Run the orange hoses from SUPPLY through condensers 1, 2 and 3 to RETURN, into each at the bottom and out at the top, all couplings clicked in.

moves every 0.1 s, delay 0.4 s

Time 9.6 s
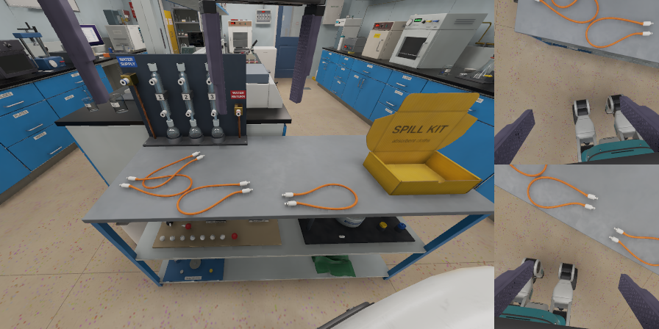C538 R506525323500600500593500537128e572475290 L438517298500600500593500537128e419470228 E478539

hold
B504500503
B515500511
B529501523
B542501533
B551502540
B558502545
R499500500 L499500500 B560503547
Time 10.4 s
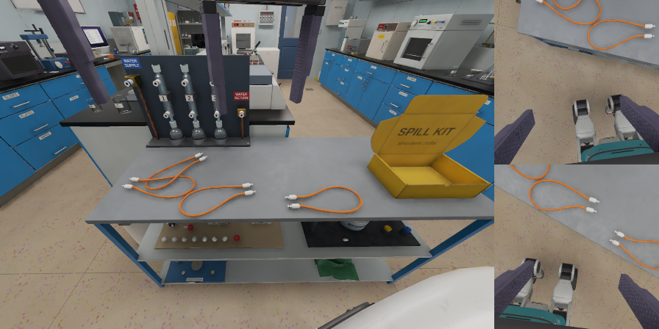C538 R506525323500600500593500537128e573475289 L438517298500600501593500537128e419470228 E478539

B559503546
B554502543
B545501536
B533501527
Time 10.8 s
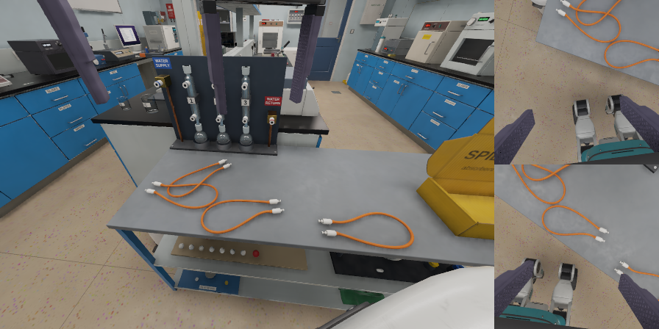C538 R506525323500600500593500537128e574475286 L438517298500600500593500537128e420470227 E478539

B520501516
R501499498 B507500508
B499500510
L502499499 B498500518
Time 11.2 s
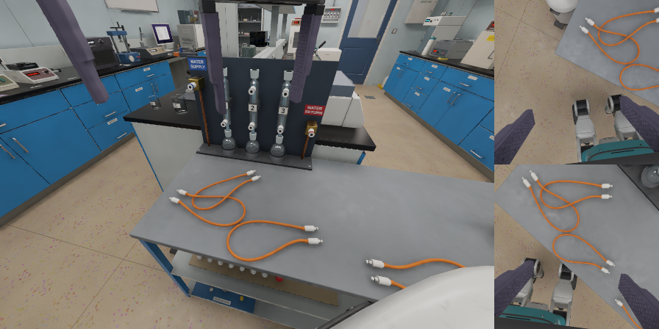C538 R506526323500600500593500537128e573474287 L437517298500600500593500537128e420470227 E478540

B499500519
B501500511
hold
hold
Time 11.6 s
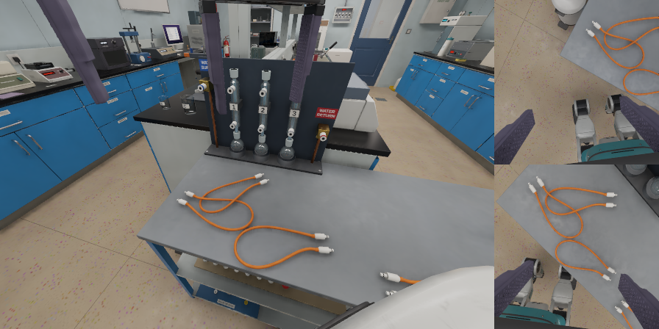C538 R506525323500600500593500537128e572475290 L438517298500600500593500537128e419470229 E478539

hold
hold
R501507512503506501460e504507508 L490505496503500501500e484503491
R502516526506514502460e506510512 L478511491506500503500e467508481
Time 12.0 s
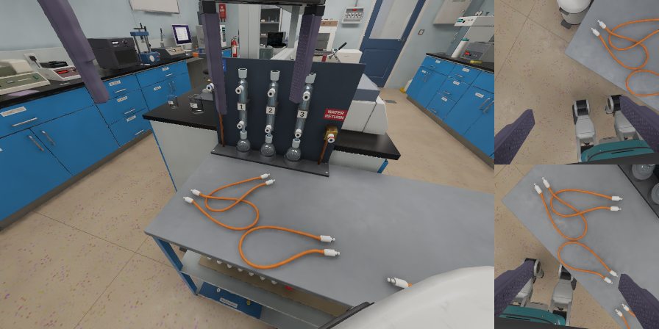C538 R506525323500600500593500537128e571475290 L438517298500600500593500537128e419470228 E478539

R503528536508520502460e508512513 L465516486510500504500e453516470
R506536540510524501500e508514515 L457519483512500504500e444526464
R507542541511527501460e507517517 L453521481514500505500e441537463
R507545540512527500460e503518518 L451522481514500506500e448542460
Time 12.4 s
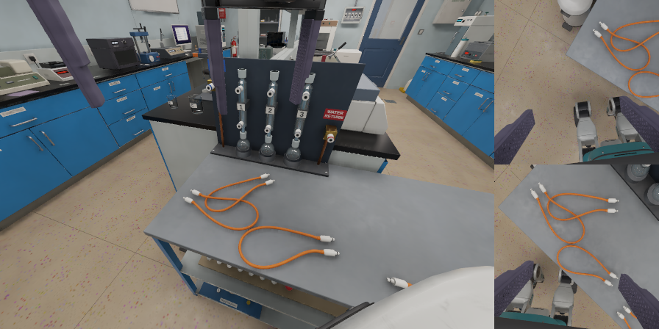C538 R506528326499600503595500531128e572476292 L435519297499600503593500537128e416470227 E478539

R508548538512527499460e496518518 L453521481513500506500e457546461
R508549535512527498460e490519520 L458519483512500505500e466545464
R508549534512527496500e483521522 L467515487509500504500e477538473
R508549534511527495460e476524523 L477510491506500503500e485528483
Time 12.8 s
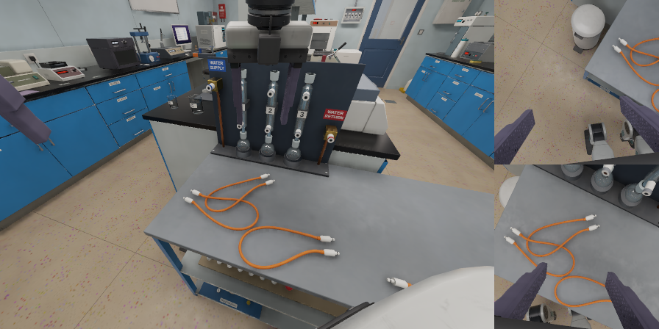C538 R509544344501598518600500494088e575482298 L416527290491597522593500537128e393481212 E478539

R509550535510527494477e471530525 L488506495e493515493
R509550535510527493500e466535524
R509550533509526493500e463541522
R508550530508525492500e459546518
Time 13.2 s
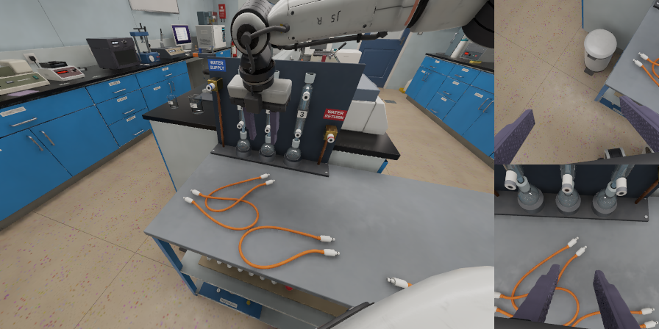C538 R512565359516594531589499455041e571491308 L400535283485591538593500537128e378500197 E478539

R506549523506521493500e463549514
R503546515505516494500e468546508
R502539508503510496500e476534503
R501530503502506498500
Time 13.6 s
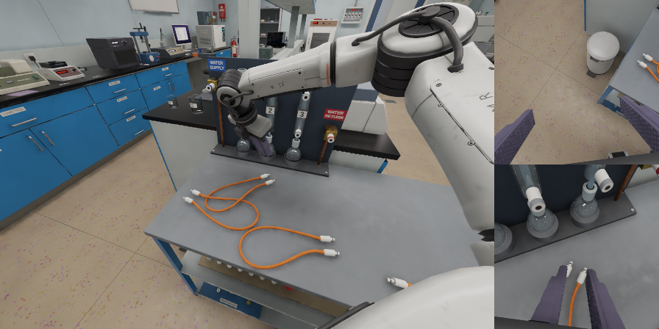C538 R516588374539587532564499423029e556506318 L398536282484591539593500537128e376504195 E478539

R500516501
R500506500
R500500500500500500500
hold
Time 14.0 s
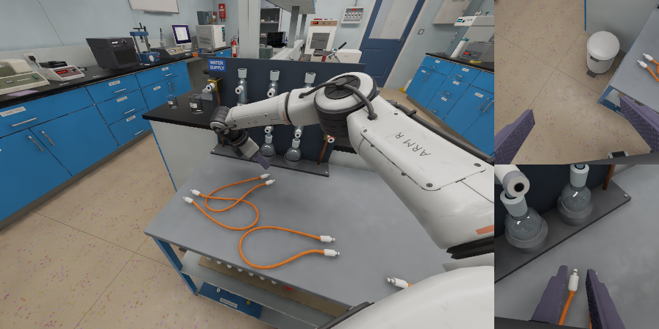C538 R518607380552581526546499411029e542525322 L398536282484591539593500537128e376504195 E478539

hold
R500510499
R500519499500501500500
R499522499
R499520500
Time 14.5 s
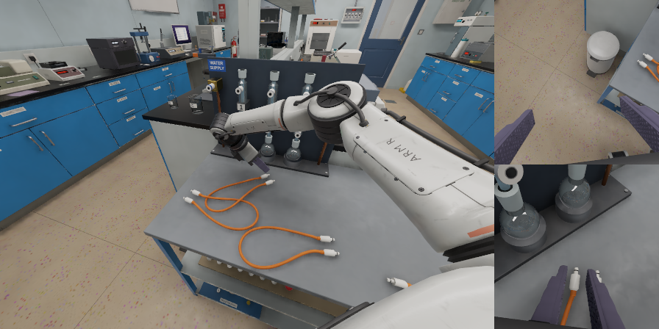C538 R518609380553581526544500410029e540528322 L398536282484591539593500537128e376504195 E478539

R500518500e501517501
R500517500
R501511500
hold
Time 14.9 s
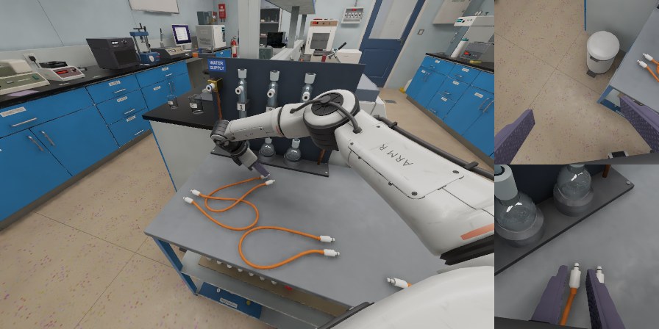C538 R517616379553581525544500410029e538533322 L398536282484591539593500537128e376504195 E478539

hold
hold
R500502500500500501472
hold
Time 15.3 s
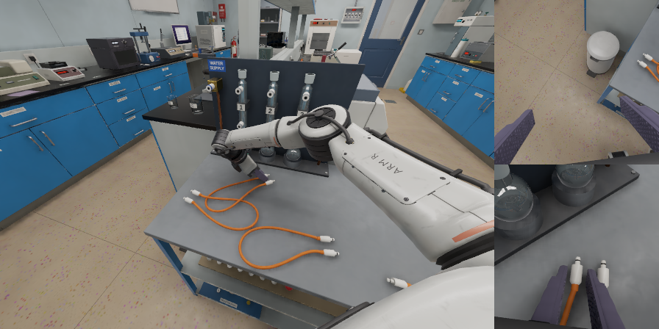C538 R517622379553581526544500410029e538538322 L398536282484591539593500537128e376504195 E478539

hold
hold
hold
hold
hold
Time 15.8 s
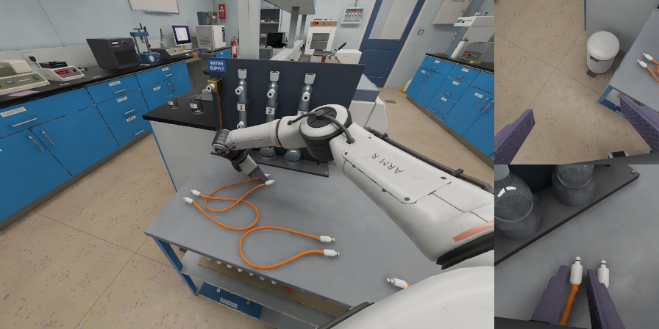C538 R518622379553581526543500410029e538538322 L398536282484591539593500537128e376504195 E478539

hold
R498487501500499500500
R496471501501497501500
R486457502503491502500
R475452502505485503500
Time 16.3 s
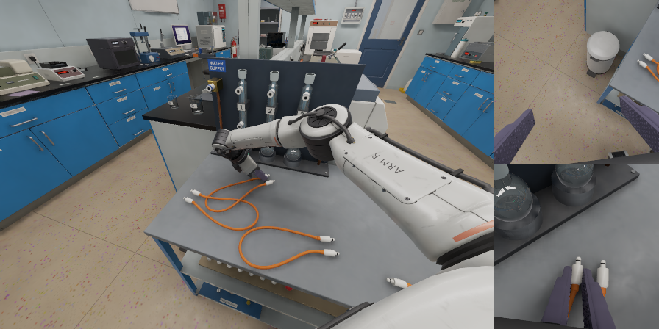C538 R518622379553581526543500410016e538538322 L398536282484591539593500537128e376504195 E478539

R464452504508478505500
R457456505509474507500
R454458505508472509500
R456459508507472510500
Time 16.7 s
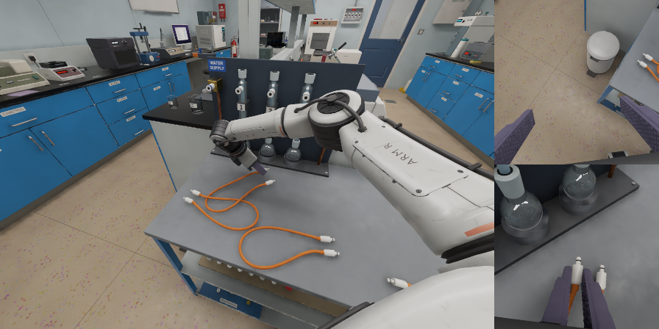C538 R515611380550581531549503413016e541530322 L398536282484591539593500537128e376504195 E478539

R466465517506474510500
R478473527505477509500
R492484532504484506500
R503494529502491504500
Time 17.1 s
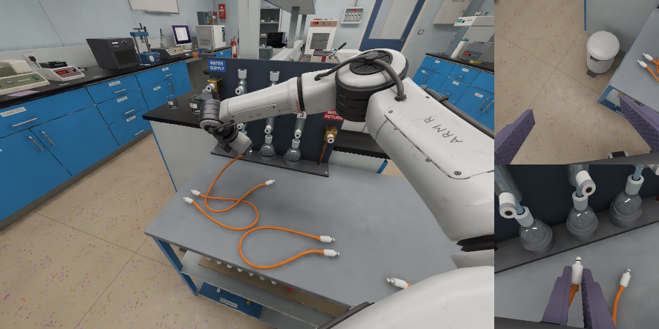C538 R497591382525579555576519438016e548516321 L398536282484591539593500537128e376504195 E478539

R504500517
R502500506
hold
hold
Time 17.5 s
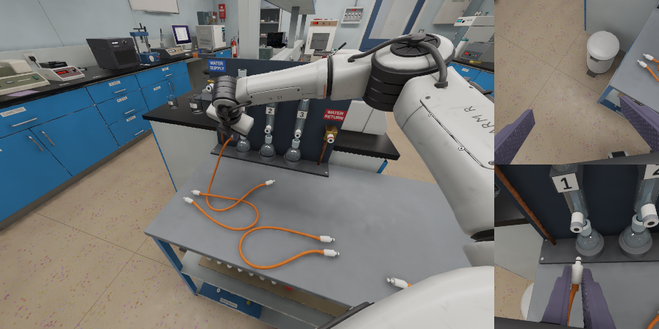C538 R487579392495576565589533468016e558513321 L398536282484591539593500537128e376504195 E478539

hold
hold
hold
R501500504
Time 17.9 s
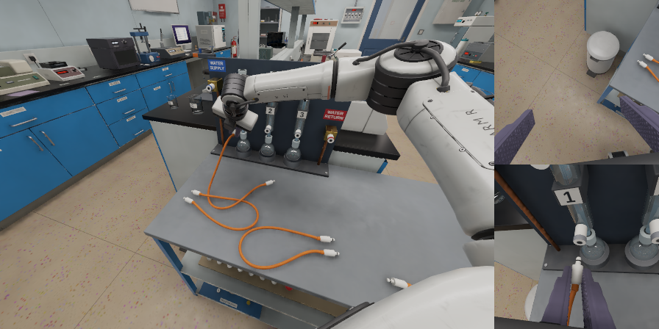C538 R488579396492576565589534471016e560514321 L398536282484591539593500537128e376504195 E478539

R502500509
R502500511500499500500
R502500510
R502500509
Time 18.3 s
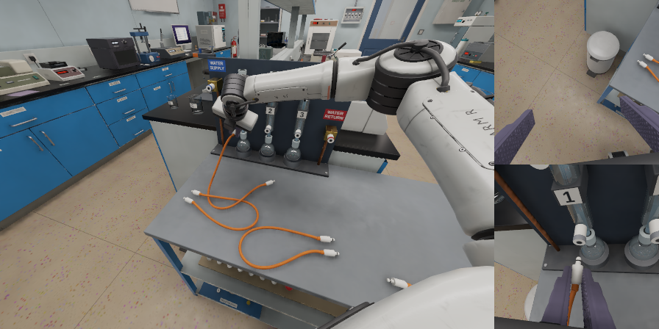C538 R488579396492576565589534471016e560514321 L398536282484591539593500537128e376504195 E478539

R503500509
R503500510
R503499511
R502499507501500500500
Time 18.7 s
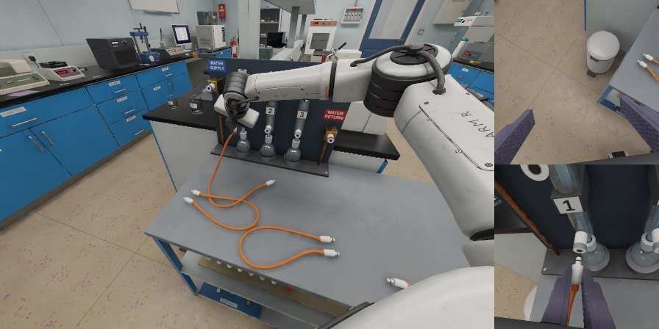C538 R489579400492576565590534472016e560516321 L398536282484591539593500537128e376504195 E478539

R503499506
hold
hold
R503499508
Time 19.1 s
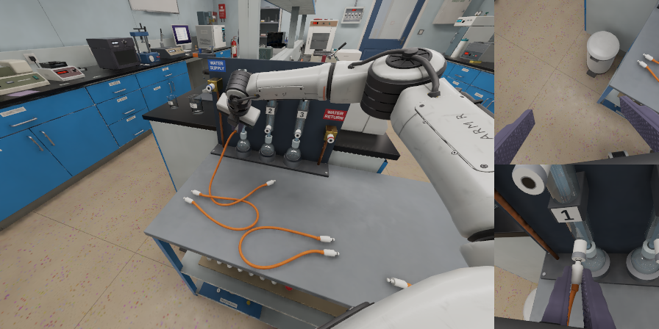C538 R490579404491576564590534472016e559517322 L398536282484591539593500537128e376504195 E478539

R504499511502501500500
R505499515503501499500
R505499516503501499500
R506499516
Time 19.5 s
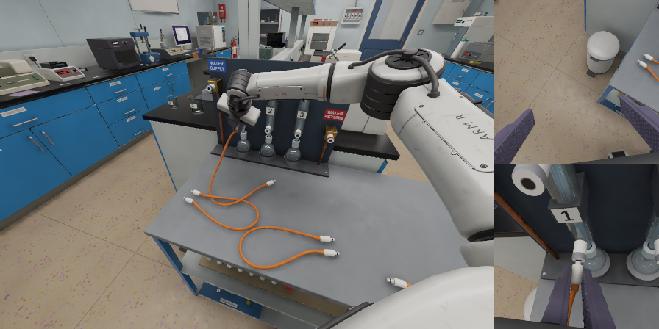C538 R490579404491576564590534472016e559517322 L398536282484591539593500537128e376504195 E478539

hold
hold
R506499519504501500500
R507499521
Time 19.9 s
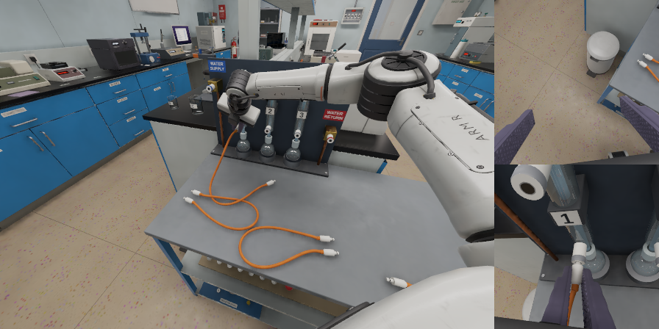C538 R490579406492577564590533471016e558518323 L398536282484591539593500537128e376504196 E478539

R508499522
hold
hold
hold
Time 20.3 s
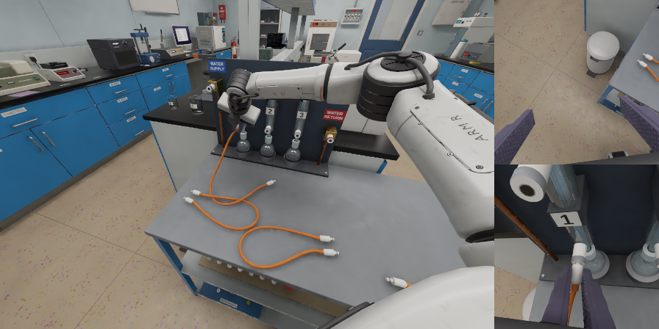C538 R490579406492577563590533471016e558518323 L398536282484591539593500537128e376504196 E478539

R503500509503501500500
R500500501501500500521
R500500499500500500500
R500500499
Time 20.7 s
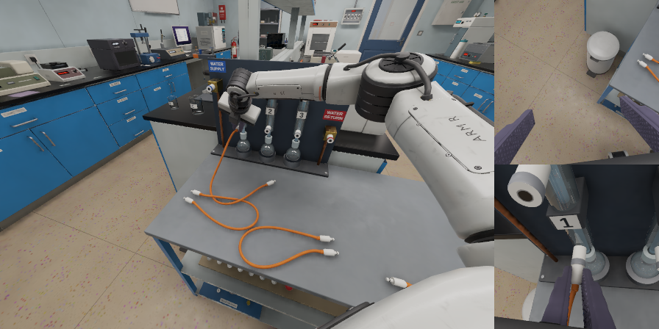C538 R490579407492577563590533471016e557518323 L398536282484591539593500537128e376504196 E478539

hold
R499499497500500500491
R499493487
R496485475500499500500
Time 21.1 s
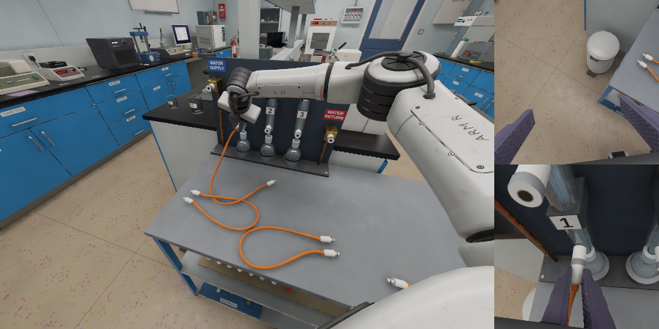C538 R490579406492577563590533471024e558518322 L398536282484591539593500537128e376504195 E478539

R489480461500493498500e512479492
R480481453500486496500
R468488452501477494500
R458496454501469492500
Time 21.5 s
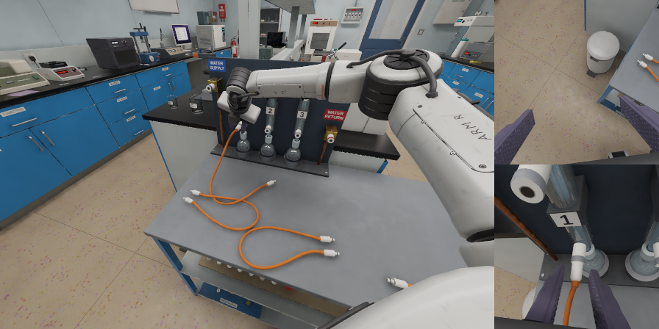C538 R490578403492577563590533471037e559516321 L398536282484591539593500537128e376504195 E478539

R454503456502464491500
R454508458504462492500
R458518463506461493500
R464529468507461494500e498513505
